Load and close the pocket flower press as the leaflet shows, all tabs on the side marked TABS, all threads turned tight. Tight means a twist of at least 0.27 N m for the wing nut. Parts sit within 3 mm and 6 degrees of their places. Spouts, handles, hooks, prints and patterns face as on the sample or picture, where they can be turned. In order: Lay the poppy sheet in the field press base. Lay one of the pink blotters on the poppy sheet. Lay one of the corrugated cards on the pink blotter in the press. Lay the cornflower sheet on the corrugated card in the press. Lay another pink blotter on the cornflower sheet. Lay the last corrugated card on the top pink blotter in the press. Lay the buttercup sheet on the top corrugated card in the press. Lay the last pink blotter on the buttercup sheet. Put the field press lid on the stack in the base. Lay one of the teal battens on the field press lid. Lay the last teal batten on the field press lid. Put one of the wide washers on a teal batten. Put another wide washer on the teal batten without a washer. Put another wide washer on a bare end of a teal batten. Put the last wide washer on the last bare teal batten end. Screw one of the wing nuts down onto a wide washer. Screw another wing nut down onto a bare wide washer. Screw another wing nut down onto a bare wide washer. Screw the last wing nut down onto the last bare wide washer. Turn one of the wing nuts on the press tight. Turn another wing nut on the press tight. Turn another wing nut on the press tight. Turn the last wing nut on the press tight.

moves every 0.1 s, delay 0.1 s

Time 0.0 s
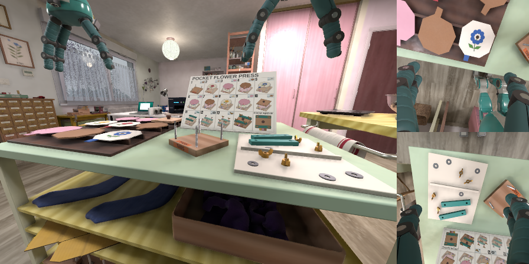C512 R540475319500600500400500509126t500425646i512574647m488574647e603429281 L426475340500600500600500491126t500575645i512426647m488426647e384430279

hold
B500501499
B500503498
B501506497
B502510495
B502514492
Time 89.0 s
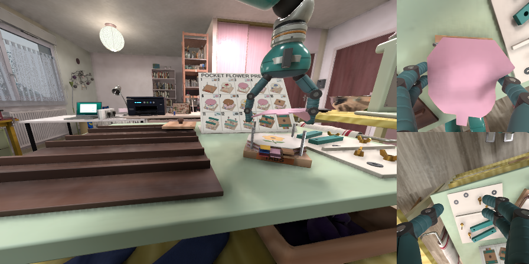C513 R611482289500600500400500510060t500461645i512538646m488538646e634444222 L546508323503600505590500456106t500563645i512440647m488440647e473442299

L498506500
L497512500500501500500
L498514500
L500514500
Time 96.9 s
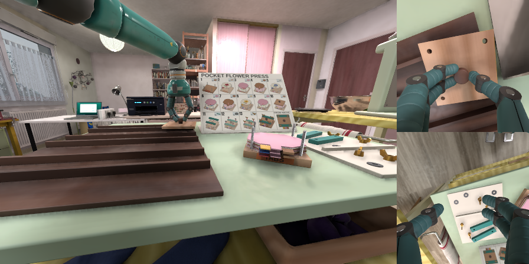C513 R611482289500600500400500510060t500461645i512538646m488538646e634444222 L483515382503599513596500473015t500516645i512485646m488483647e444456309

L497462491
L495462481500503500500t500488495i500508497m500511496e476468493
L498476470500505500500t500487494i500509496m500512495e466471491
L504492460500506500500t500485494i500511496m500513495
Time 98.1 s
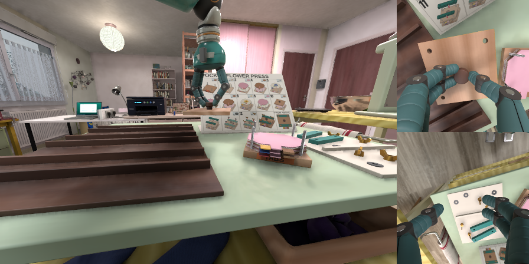C513 R611482289500600500400500510060t500461645i512538646m488538646e634444222 L512499345507599512587500450014t500516645i512486646m488484646e439436304

L546500471500507499500
L546499471500507499500
L546499471500507500500
L545500472500506500500
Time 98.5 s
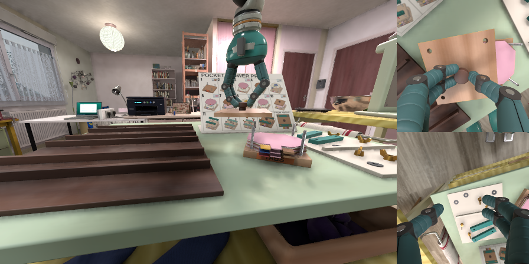C513 R614482297500600500400500508060t500461645i512538646m488538646e638445230 L534499337508599511582500443014t500516645i512486646m488484646e456436307

L536505477500505500500
L524510485500504499500e522503495
L512509493
L504503498
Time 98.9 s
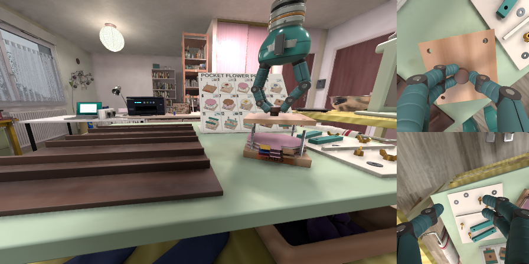C513 R611481289500600500400500510060t500461645i512538646m488538646e634444222 L546502323509599510577500436014t500516645i512486646m488484646e467437299

L500500499500500500500
hold
hold
L500501501499500501500
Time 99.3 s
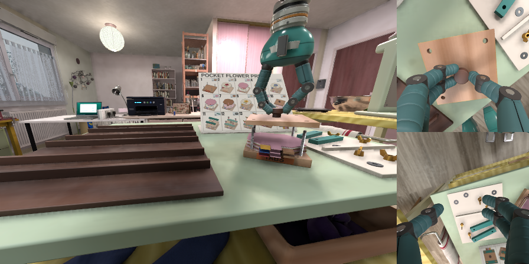C513 R611481289500600500400500510060t500461645i512538646m488538646e634444222 L546503322509599510577500436014t500516645i512486646m488484646e468437299

L501504501499500502500
L501505500499499503500
L500505500
L500505500
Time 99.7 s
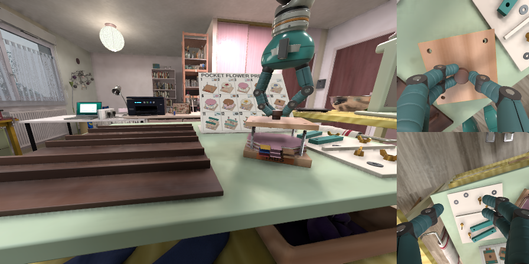C513 R611481289500600500400500510060t500461645i512538646m488538646e634444222 L546504322506599509578501437014t500516645i512486646m488484646e470439299

L500505500
L500505500
L500505500
L500505500
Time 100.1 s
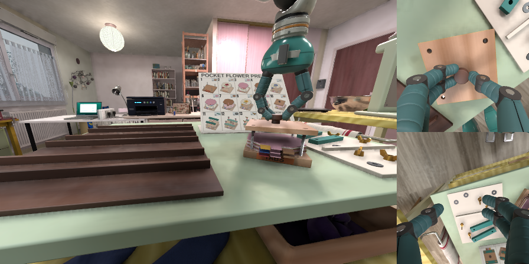C513 R611481289500600500400500510060t500461645i512538646m488538646e634444222 L546507322506599509578501437014t500516645i512486646m488484646e470440299

L500505500
L500504500
L500504500t500486494m500514494
L500505500
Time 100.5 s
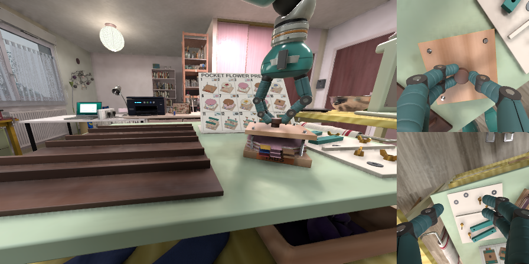C513 R611481289500600500400500510060t500461645i512538646m488538646e634444222 L546509322506599509578501437014t500516645i512486646m488484646e470441299

L500505500
L500505500
L500505500
L500505499
